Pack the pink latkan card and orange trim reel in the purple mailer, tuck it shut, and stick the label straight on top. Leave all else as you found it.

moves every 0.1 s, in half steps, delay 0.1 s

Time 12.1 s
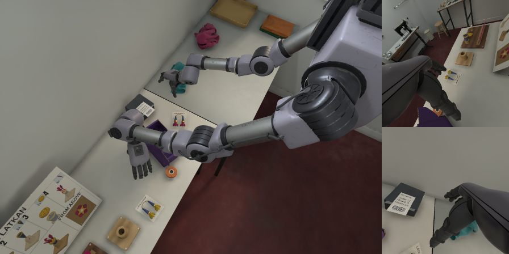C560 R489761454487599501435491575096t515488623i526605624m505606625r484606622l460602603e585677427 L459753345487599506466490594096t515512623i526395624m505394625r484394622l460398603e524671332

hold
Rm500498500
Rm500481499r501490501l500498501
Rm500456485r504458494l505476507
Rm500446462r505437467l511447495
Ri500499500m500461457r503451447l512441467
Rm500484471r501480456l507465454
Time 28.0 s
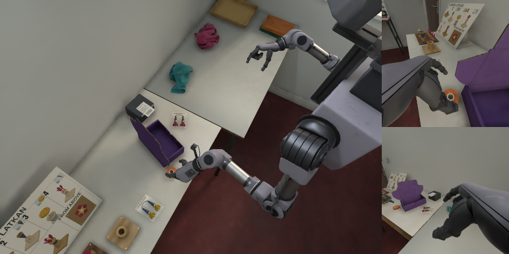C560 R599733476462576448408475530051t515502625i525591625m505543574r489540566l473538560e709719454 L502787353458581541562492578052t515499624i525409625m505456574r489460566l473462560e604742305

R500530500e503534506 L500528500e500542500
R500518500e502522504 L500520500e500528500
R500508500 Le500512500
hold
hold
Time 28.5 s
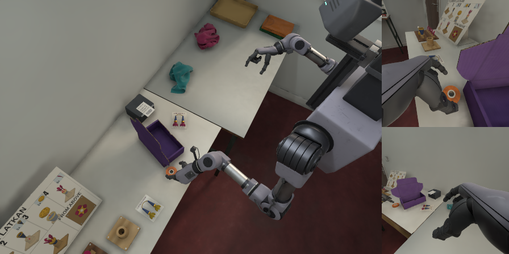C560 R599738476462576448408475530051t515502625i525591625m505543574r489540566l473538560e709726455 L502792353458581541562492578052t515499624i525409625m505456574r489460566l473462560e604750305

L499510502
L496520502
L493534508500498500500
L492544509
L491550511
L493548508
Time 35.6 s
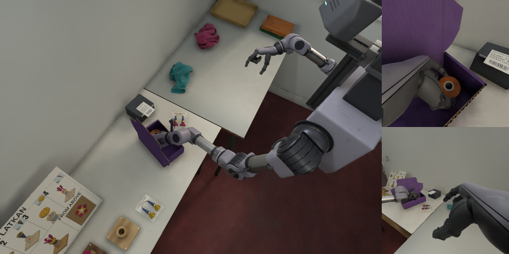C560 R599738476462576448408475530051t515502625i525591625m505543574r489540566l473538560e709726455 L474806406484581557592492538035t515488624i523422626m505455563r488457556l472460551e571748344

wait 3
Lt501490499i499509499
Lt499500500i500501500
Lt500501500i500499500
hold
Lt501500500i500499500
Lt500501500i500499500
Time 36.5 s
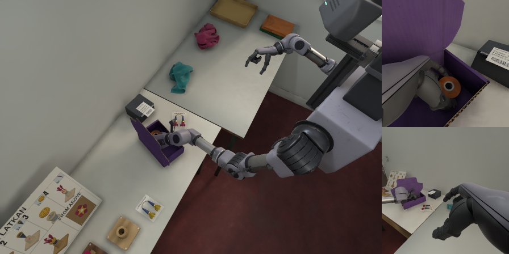C560 R599738476462576448408475530051t515502625i525591625m505543574r489540566l473538560e709726455 L474807406484581557592492538038t515490624i523421626m505455563r488457556l472460551e571748344

Lt500505500i500495500m500500501
Li501493500m500501505r500502504l500501504
Lt500502500i501493500m500502507r500503506l501502505
Lt500499500i500495500m500501507r500503507l501502506
Lt500498500i500497500m500500506r500501506
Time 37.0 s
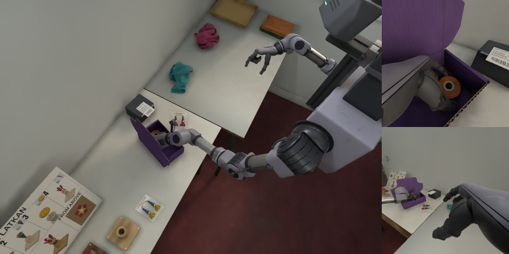C560 R599738476462576448408475530051t515502625i525591625m505543574r489540566l473538560e709726455 L474807406484581557592492538044t515494624i524414626m505457569r489460561l473462555e571748344

Ll500501503
Lm500500503
Li500500499r500500501l500500501
hold
L500496500i500501500
L500488500i500502501
L500474500
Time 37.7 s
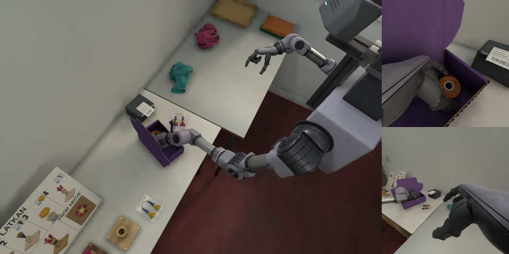C560 R599738476462576448408475530051t515502625i525591625m505543574r489540566l473538560e709726455 L474807406484581557592492538043t515493624i524412625m505457574r489460566l473463559e571748344

L501458503
L502442504
L504426505
L508414507
L512406512503502499500
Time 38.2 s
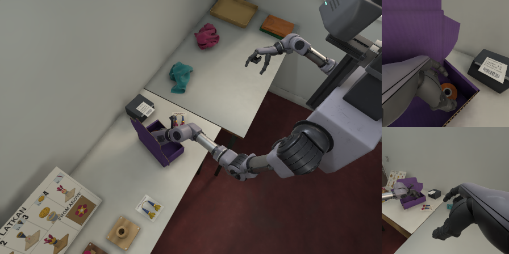C560 R599738476462576448408475530051t515502625i525591625m505543574r489540566l473538560e709726455 L475795406483581557592492538042t515493624i524414626m505457574r489460566l473463559e574748343

L517402515505502496500
L520394514506502494500
L520392514506502494500
L520388517506502494500
L522392518506502494500
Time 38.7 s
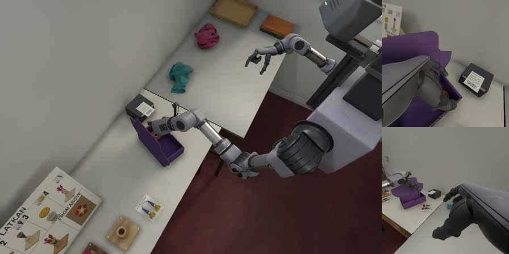C560 R599738476462576448408475530051t515502625i525591625m505543574r489540566l473538560e709726455 L479769409486579560592488537042t515493624i524414626m505457574r489460566l473463559e576748346

L520390517509502493500
L520398514507502492500
L518408513506502494500
L514426513505502496500
L508448510
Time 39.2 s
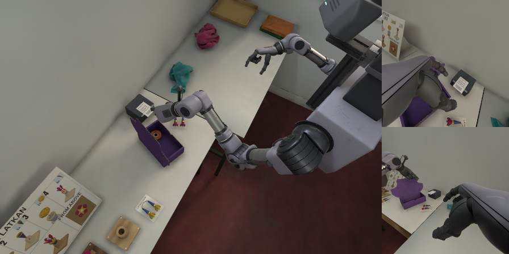C560 R599738476462576448408475530051t515502625i525591625m505543574r489540566l473538560e709726455 L485743413491576565592481535042t515493624i524414626m505457574r489460566l473463559e573745355

L504470505
hold
hold
hold
B501502503
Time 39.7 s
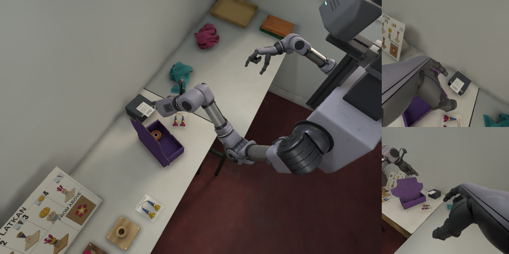C560 R599738476462576448408475530051t515502625i525591625m505543574r489540566l473538560e709726455 L486736415492575566592480534042t515493624i524414626m505457574r489460566l473463559e572743359

B505507512
B509516526
B513524540
B517532553
B520539563
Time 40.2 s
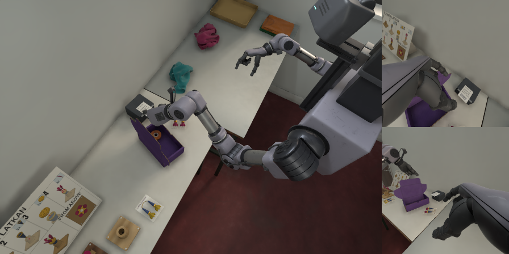C560 R582738469466576445406475522051t515502625i525591625m505543574r489540566l473538560e697726457 L475736399487575565589480541042t515493624i524414626m505457574r489460566l473463559e566743353

B522544570
B524547576
B525549581
B525550581
B524548578
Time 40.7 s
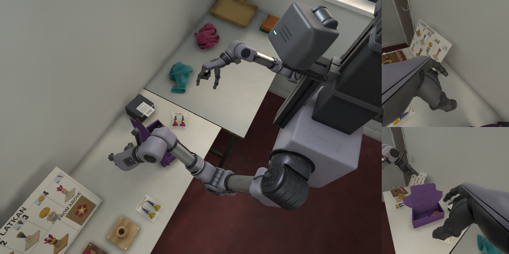C560 R531738441482576438403475497051t515502625i525591625m505543574r489540566l473538560e647726459 L445736345470575559575480563042t515493624i524414626m505457574r489460566l473463559e546743325

B523544572
B521541567
L500500500500500500500 B518535557
B514527545
B510518531
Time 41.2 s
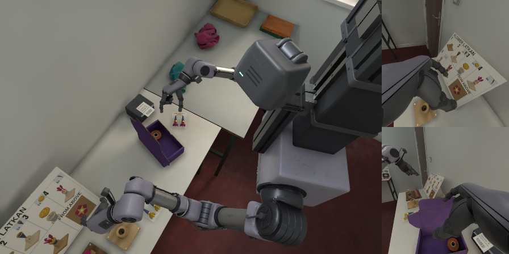C560 R492738403497576435407475475051t515502625i525591625m505543574r489540566l473538560e599726448 L432735290457575551559480579042t515493624i524414626m505457574r489460566l473463559e534743293

B506510517
hold
hold
hold
hold
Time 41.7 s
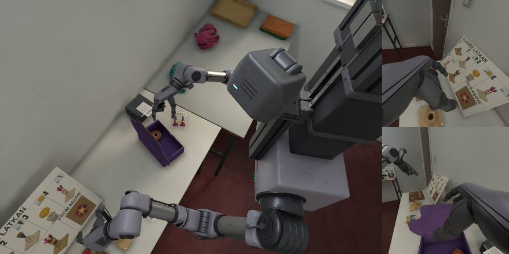C560 R487738396500576435408475471051t515502625i525591625m505543574r489540566l473538560e589726444 L431736281456575549555479581042t515493624i524414626m505457574r489460566l473463559e533743285

hold
hold
hold
R503510506501502498500t500499499i500501500 L503494499499504502500t500505500i500495500
R507520516502504497500 L505488499500508504500t500506500i500494500
R512538530501506494500t500499500 L510478499499516506500
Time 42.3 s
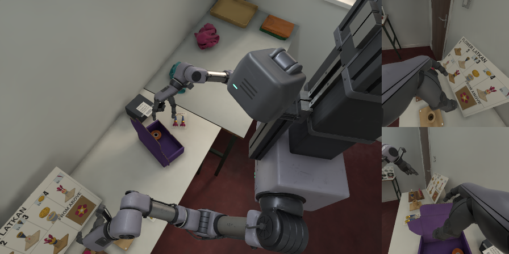C560 R487740397500576436407475471051t515501624i525592625m505543574r489540566l473538560e589726444 L431735281456575549556480580046t515495625i524411626m505457574r489460566l473463559e533743285

R515552541501508491500 L514472499499522509500
R521568552503510488500 L517462498499528513500
R526578559505512487500 L521456496498532515500
R529586566506512485500 L521450496498534515500
R529586566505512484500 L521450496498534515500
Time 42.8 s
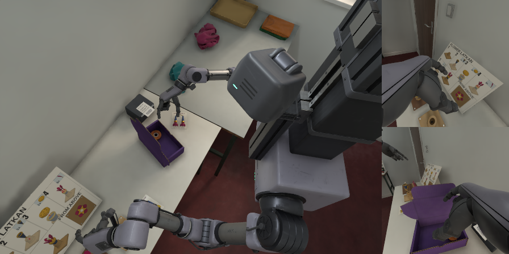C560 R492756409501578437403485479052t515501625i525592625m505543574r489540566l473538560e596721448 L436726281460571558575488566051t515499625i525409626m505457574r489460566l473463559e534744277

R530582564504512486500 L521454496498536515500
R532582565504512486500 L524458495498536515500
R533584566506512485500 L526466492499536513500
R532584565506512485500 L525472489500538512500
R532580560505512487500 L527480486501538510500
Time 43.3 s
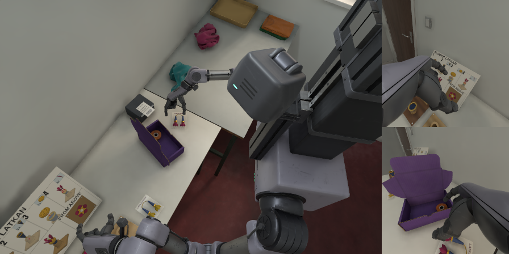C560 R500777426505580440401498489052t515501625i525592625m505543574r489540566l473538560e600720448 L442715280471568567592500540051t515499625i525409626m505457574r489460566l473463559e535743255

R527572553503510488500 L529486482501538510500
R522556545504508489500 L531490483501538510500
R516542532505506491500 L531492483500538507500
R508522518 L530496488500538507500
R502510508501502498500 L530506492499538509500
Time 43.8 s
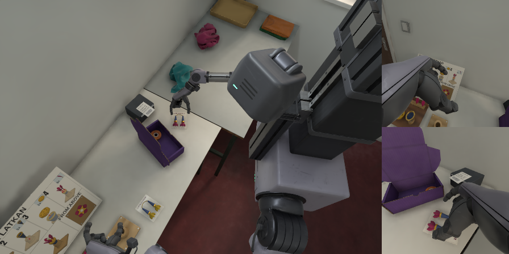C560 R506792438508581441400507496052t515501625i525592625m505543574r489540566l473538560e599723445 L450712276489567573599508508051t515499625i525409626m505457574r489460566l473463559e544730219

L532520498498538511500
L533536503496536511500
L534552509495534513500
L536564514494534515500
L538570518494534515500
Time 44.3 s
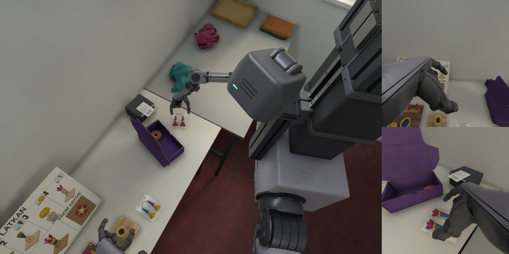C560 R506793438508581441400508497052t515501625i525592625m505543574r489540566l473538560e599724444 L459720277505570571595518476051t515499625i525409626m505457574r489460566l473463559e551717203

L539570520492534514500
L533562519493530512500
L526552515494526510500
L519536511496520507500
L513524505495512504500
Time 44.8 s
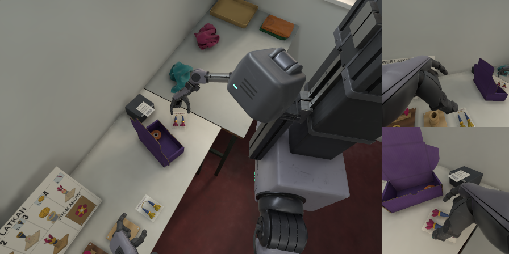C560 R506793438508581442400508497052t515501625i525592625m505543574r489540566l473538560e599724444 L468736282515575564583526451051t515499625i525409626m505457574r489460566l473463559e555724208

L508512502497506501500
hold
hold
hold
R499508497
R500518496
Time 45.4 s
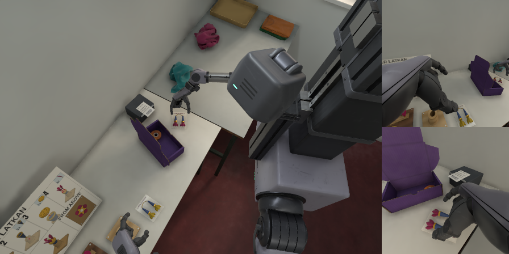C560 R506793438508581442400508497052t515501625i525592625m505543574r489540566l473538560e599724444 L470739282517576563581526447051t515499625i525409626m505457574r489460566l473463559e555726210

R499532490500502500500
R500542488500504500500
R499548486
R500544488500502500500
R500536493
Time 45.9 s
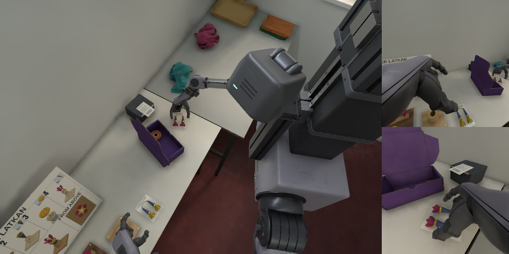C560 R506802436507580441400508499052t515501625i525592625m505543574r489540566l473538560e597730439 L470739282517576563581525447051t515499625i525409626m505457574r489460566l473463559e555726210

R500528496
R499518497
R500510500
hold
R500502500
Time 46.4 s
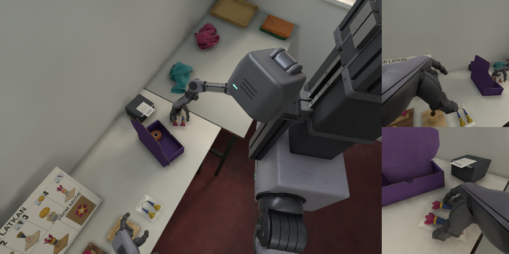C560 R506807435507581441400508499052t515501625i525592625m505543574r489540566l473538560e594734435 L470739282517576563581526447051t515499625i525409626m505457574r489460566l473463559e555726210

hold
hold
Rt500501500i500497500
Rt500504500i499494500
Rt500507500i499491500
Rt500510500i499490500
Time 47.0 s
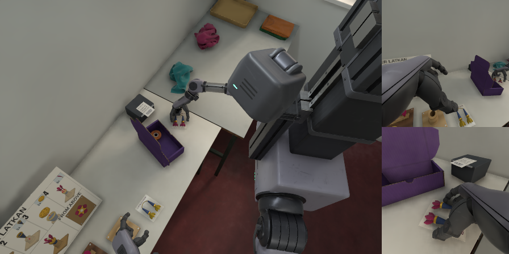C560 R506808435507581441400508499049t515502625i524589625m505543574r489540566l473538560e594734435 L470739282517576563581526447051t515499625i525409626m505457574r489460566l473463559e555726210

Rt500510500i499490500
Rt500510500i500495500
Rt500499500
Rt500505499i499491499m500500498r500500498l500500498
Rt501512499i499484498m500500497r500500497
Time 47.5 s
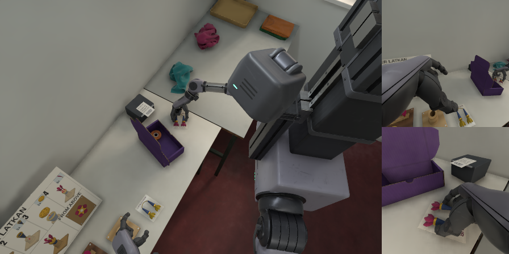C560 R506808435507581441400508499036t515511625i524580626m505543574r489540566l473538560e594734435 L470739282517576563581526447051t515499625i525409626m505457574r489460566l473463559e555726210

Rt501516498i499484497m500500497r500500497l500500497
Rt502519498i499483497m500500497r500500497
Rt502520498m500500497r500500497l500500498
Rt502519498m500500497r500500497l500500498
Ri499483497m500500497r500500497l500500498
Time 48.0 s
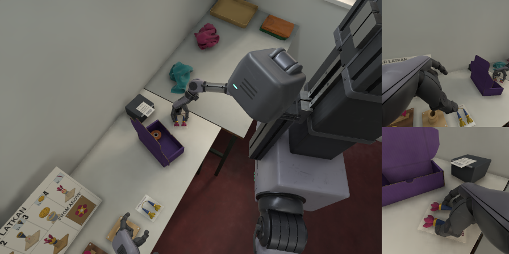C560 R506808435507581441400508499034t514511624i523577625m505543570r489540561l473538556e594734435 L470739282517576563581526447051t515499625i525409626m505457574r489460566l473463559e555726210

hold
R500500500m500500497r500501498l500501498
R500494500
R500484500m500500497r500501498l500501498
R499468497
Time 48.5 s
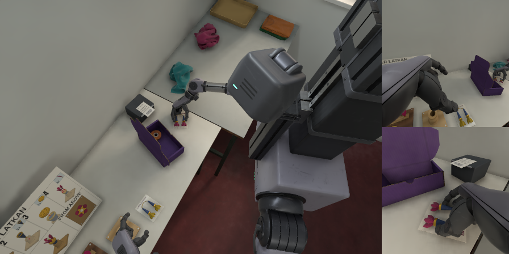C560 R506807435507581441400508499034t514512624i523577626m505543565r488541557l473539553e594734435 L470739282517576563581526447051t515499625i525409626m505457574r489460566l473463559e555726210

R500456493500496500500
R497438482500490500500m500501499r500502499l500501499
R493428468499486502500
R486426457497480501500
R480430447496474500500
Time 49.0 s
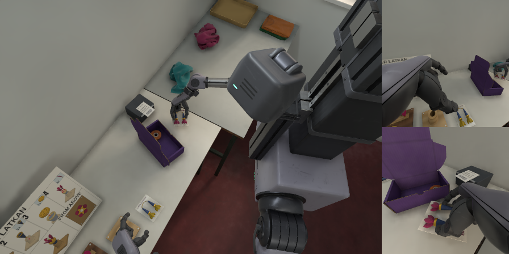C560 R505793430511581442401507492034t514512624i523577626m505544563r488543555l472540551e599728440 L470739282517576563581526447051t515499625i525409626m505457574r489460566l473463559e555726210

R469444438493470500500
R463454429493466500500
R462474422493464500500t504518498l500501500
R462486415496464500500
R464500407500462500500
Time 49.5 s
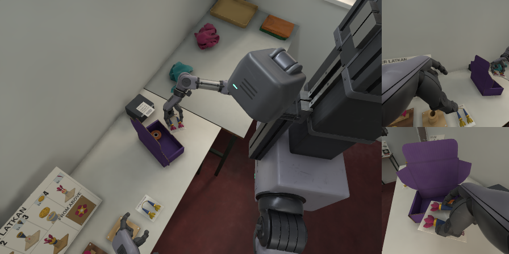C560 R498781413527578443407506464034t514512624i523577626m505544563r488543555l472540551e588734435 L470739282517576563581526447051t515499625i525409626m505457574r489460566l473463559e555726210

R465508405504462500500
R468516412506466501500
R473518427506472501500
R482516448504480500500
R488510465504486500500
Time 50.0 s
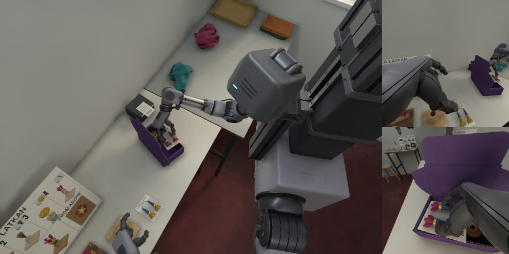C560 R491784392541580456421507439034t515511624i523577626m505544563r488543555l472541551e569745411 L470739282517576563581525447051t515499625i525409626m505457574r489460566l473463559e555726210

R495506485
hold
hold
hold
hold
R498506499
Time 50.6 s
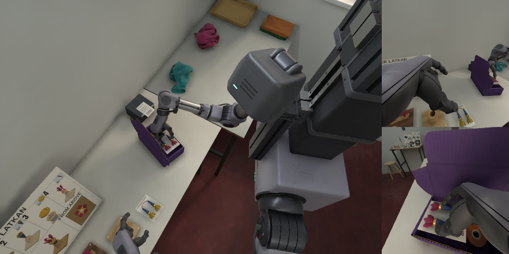C560 R490785389543581459423508436034t515511624i523577626m505544563r488543555l472541551e564746405 L470739282517576563581526447051t515499625i525409626m505457574r489460566l473463559e555726210

R498516499
R495528497
R494540499
R494548499
R495554497
